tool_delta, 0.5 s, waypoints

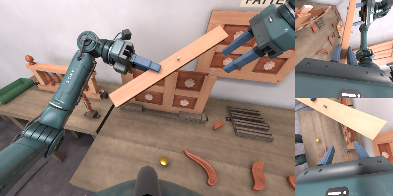R 222 156 334, -45 83 34, 25 -24 94, 62. L 24 187 330, 92 22 -31, -3 -77 -63, 20. Base. Head 0 42. Camera 499, 0 67 74, 100 0 0

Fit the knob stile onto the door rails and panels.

R438494537495504586500 L551521482520483530480 B500500500 E500499
